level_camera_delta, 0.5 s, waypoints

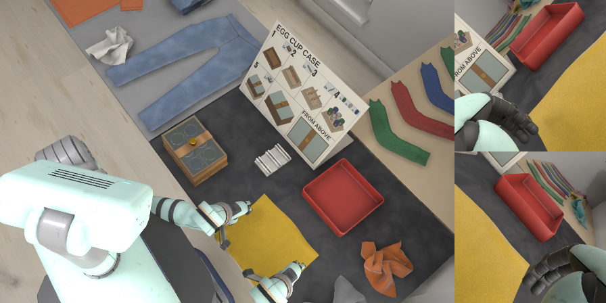R 168 1155 163, 3 100 2, 79 -4 62, 42, tips 13 12 104, 18 67 105, 4 66 105. L 32 1156 333, 3 100 2, -79 3 -61, 42, tips 12 -12 104, 18 -66 105, 3 -67 105. Base. Camera 1228, 0 90 43, 100 0 0

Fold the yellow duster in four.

R499558500500501500501t500500500i500500500m500499500 L502557501500500500499t500500500i500500500m500500500
